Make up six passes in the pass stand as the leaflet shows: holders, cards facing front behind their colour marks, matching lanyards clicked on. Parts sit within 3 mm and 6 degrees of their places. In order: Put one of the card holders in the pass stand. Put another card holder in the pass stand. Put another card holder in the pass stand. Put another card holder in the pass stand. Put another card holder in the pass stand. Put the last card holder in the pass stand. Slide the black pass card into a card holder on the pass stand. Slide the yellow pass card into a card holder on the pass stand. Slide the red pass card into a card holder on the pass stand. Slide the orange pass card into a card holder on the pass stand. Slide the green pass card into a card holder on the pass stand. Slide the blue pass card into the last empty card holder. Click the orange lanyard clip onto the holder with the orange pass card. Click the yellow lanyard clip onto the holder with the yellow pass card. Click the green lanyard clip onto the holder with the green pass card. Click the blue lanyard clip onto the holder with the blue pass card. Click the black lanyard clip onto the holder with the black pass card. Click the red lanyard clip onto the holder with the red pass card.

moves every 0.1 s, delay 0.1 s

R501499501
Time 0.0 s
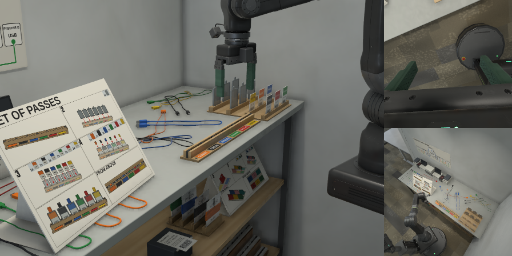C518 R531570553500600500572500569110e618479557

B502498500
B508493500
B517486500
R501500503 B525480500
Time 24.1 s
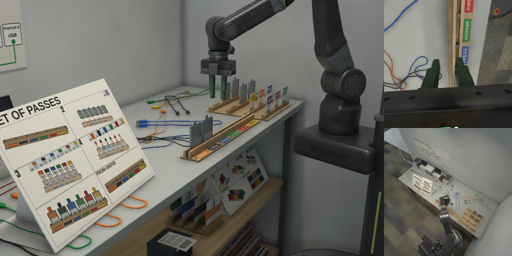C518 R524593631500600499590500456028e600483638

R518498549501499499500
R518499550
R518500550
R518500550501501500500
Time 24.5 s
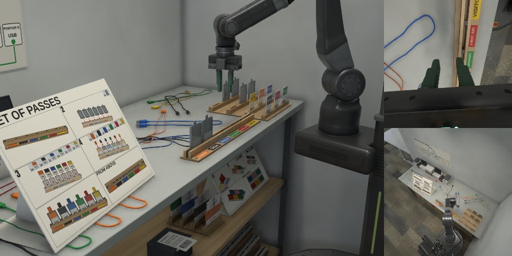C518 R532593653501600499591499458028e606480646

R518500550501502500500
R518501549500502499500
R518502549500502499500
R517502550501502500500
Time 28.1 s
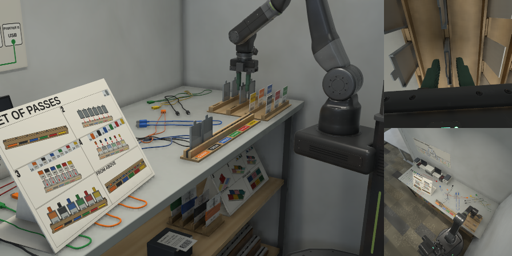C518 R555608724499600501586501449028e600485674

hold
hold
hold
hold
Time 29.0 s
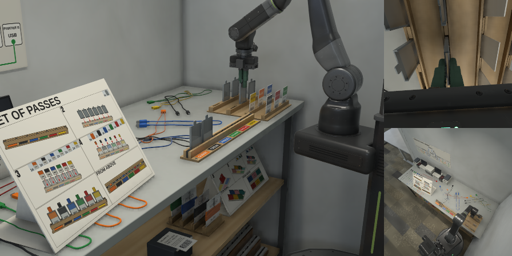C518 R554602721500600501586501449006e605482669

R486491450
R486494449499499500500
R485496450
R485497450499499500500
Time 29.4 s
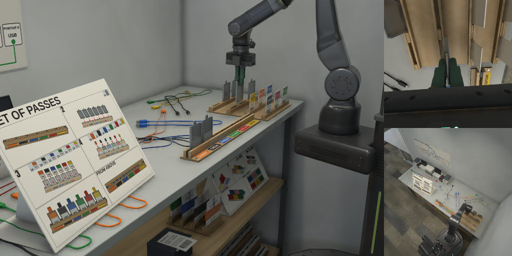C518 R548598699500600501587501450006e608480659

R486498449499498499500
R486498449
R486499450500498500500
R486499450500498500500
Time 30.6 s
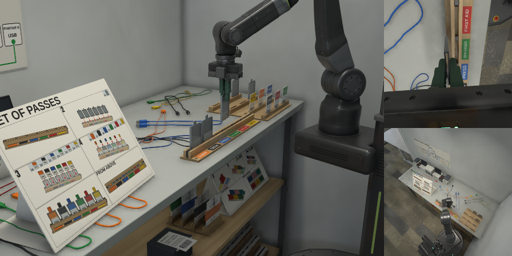C518 R529598632500600501588500452006e601483638

R487503458499503501500
R491503468
R495502483
R498501495500501500500
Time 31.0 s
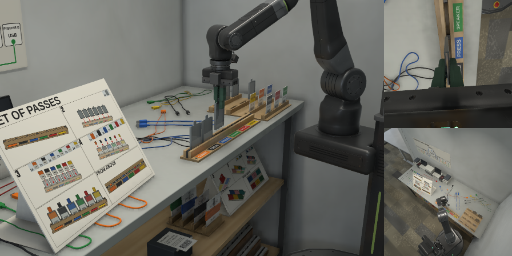C518 R524599616500600501586501450006e596485631

hold
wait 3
R501499501
R501499502
hold
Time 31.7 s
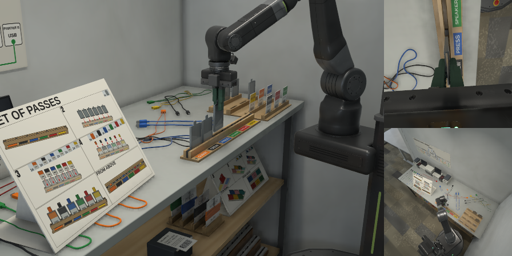C518 R523599615500600501586501449006e596485631

hold
hold
R501504500499500500500
R501508499498500500500
R501512500
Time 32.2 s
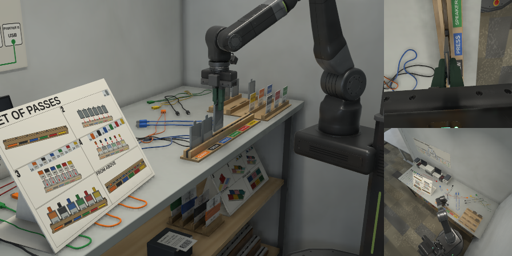C518 R524601615500600500586500449006e595486631

R501513501
R500512501
R501510501
R501508500
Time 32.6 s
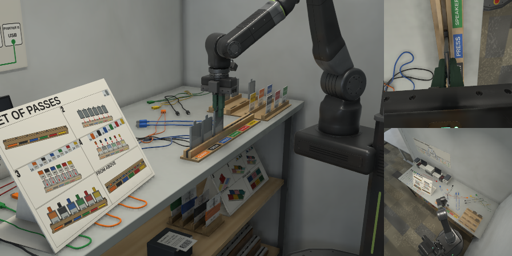C518 R524606615500600499586499449006e592487630

R501505500
hold
hold
R501501501500500500522
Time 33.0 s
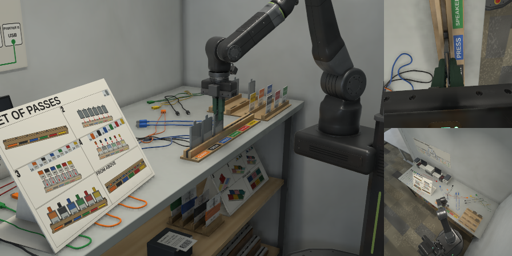C518 R524608615500600499586500449006e592488629

hold
hold
hold
hold
hold
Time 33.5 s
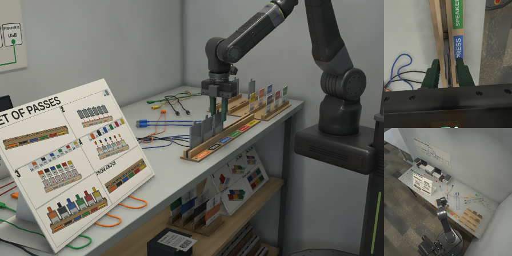C518 R524608615500600499586500449028e591488629

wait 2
R501484501
R501469504499499500500
R503465518499498502500
R504470533499497504500
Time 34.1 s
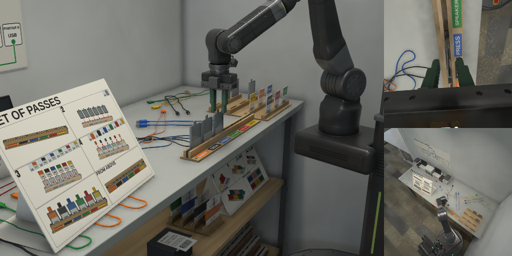C518 R524600617499600498586500450028e595486632

R506477544
R507485549500499502500
R507491551
R508494552501500500500
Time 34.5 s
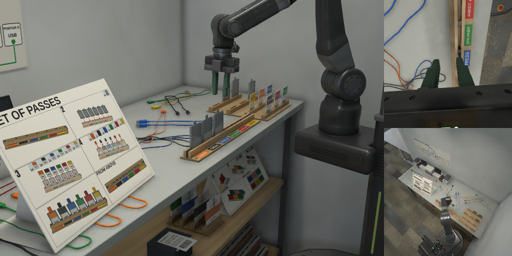C518 R526591639495600497588503452028e606480643

R508496553502501499500
R508498553
R508500553501501499500
R508501553501502499500
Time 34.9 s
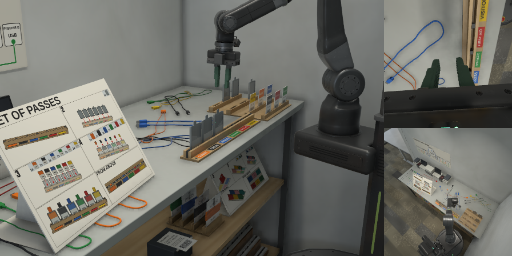C518 R529590662496600498587503451028e607480649

R508502553501502498500
R509503552
R508504552501501499500
R508504553501502499500
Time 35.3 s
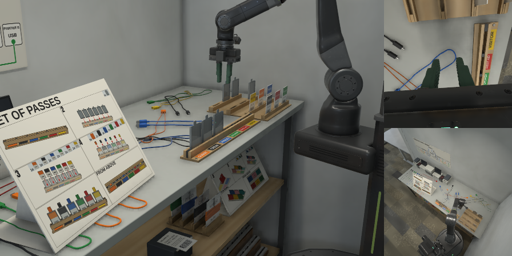C518 R532591685498600499586501449028e605481656

R508505553
R508506552501501499500
R508506551
R508506552501500499500
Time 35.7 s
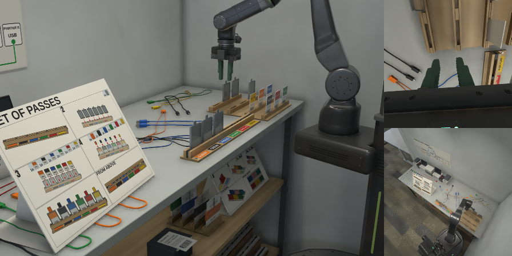C518 R535593705499600499585500448028e601482663

R508507552
R508507550501499500500
R507507542
R506506533501499500500
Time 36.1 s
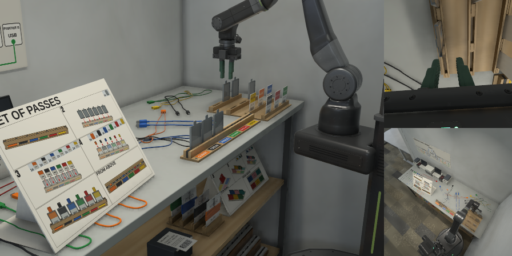C518 R538597730500600499586500449028e595487676

R503503518
hold
R501499499
hold
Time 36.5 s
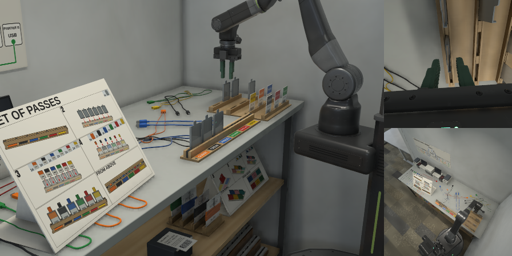C518 R539597734500600500586500449028e594489679

hold
hold
hold
R501499498
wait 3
R500510499
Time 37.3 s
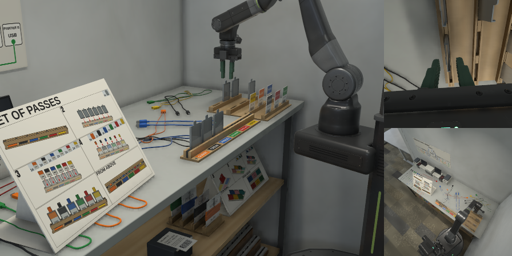C518 R539597734500600500586500449028e594488679

R499521498
R499525498
R500522498500500500500
R500513498
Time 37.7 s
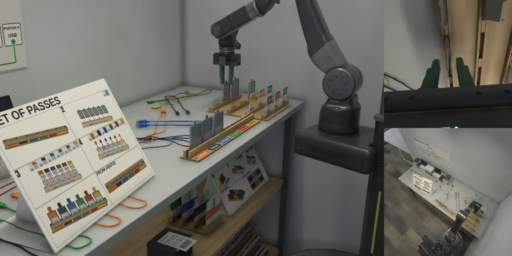C518 R538606734500600500586500449028e589492681

hold
hold
hold
R501499500500500500472
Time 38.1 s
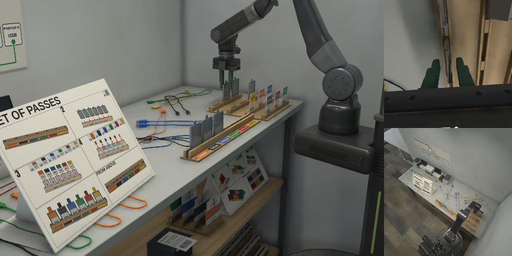C518 R538608733500600500586500449028e589492681

hold
hold
hold
hold
hold
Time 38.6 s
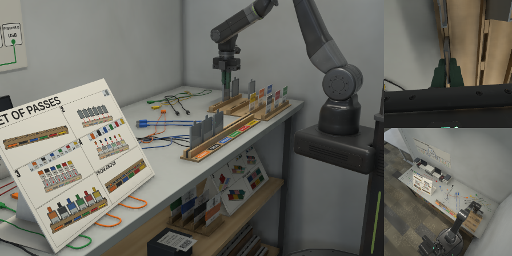C518 R538608733500600500586500449006e589492681

hold
hold
R501486496
R500474489500501501500
R499475472500502501500
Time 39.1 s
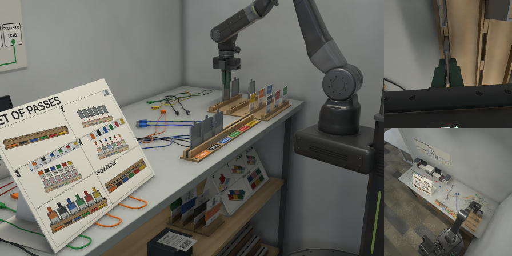C518 R538604733500600501586500449006e592489679

R498484455500502500500
R498490448500502499500
R498494447
R498496448499501500500
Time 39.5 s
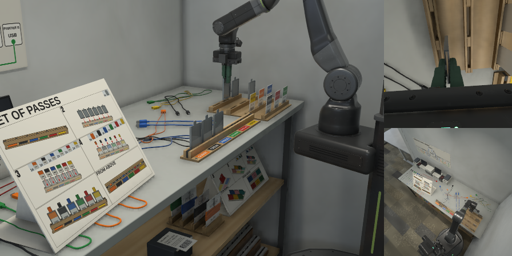C518 R537598713500600501584500446006e597484667

R498496447
R498497447499500500500
R498498447
R498499448499499499500
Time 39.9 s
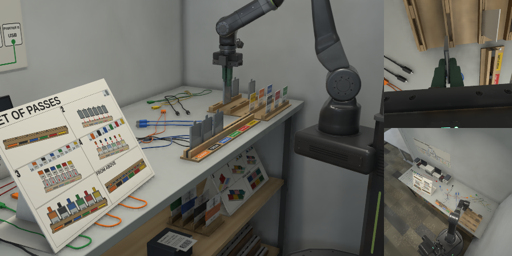C518 R536597690500600500584500446006e602481657

R498499448
R497500447500499500500
R497500447500499501500
R498500448499498501500
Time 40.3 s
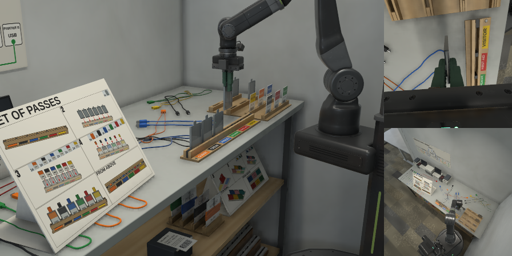C518 R535597667501600501585499447006e605480649

R498501448
R497502448
R497502449499499501500
R497503456
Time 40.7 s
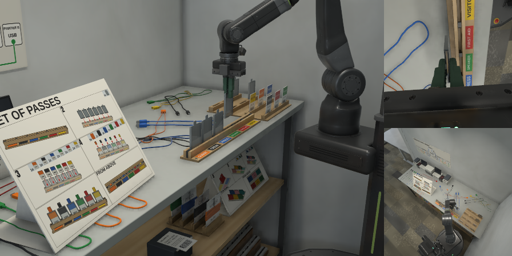C518 R534598644500600501586500448006e605480642

R498503466
R499502481
hold
hold
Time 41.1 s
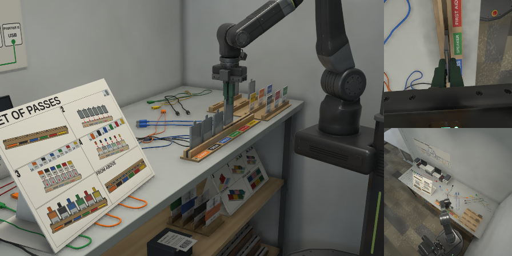C518 R533599631500600500586500449006e604481639

hold
hold
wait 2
R501500502
hold
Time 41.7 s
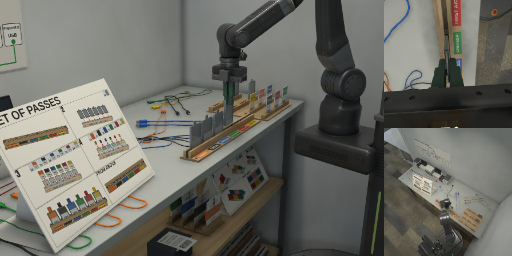C518 R533599631500600500586500449006e604481639

hold
hold
R501503500
R501507499499500499500
R500511500
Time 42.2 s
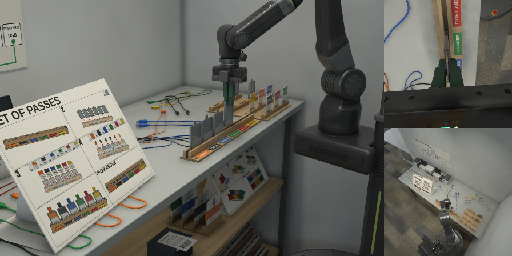C518 R533601631501600499586499449006e603482639

R500513501
R501513501
R501511500
R501507500
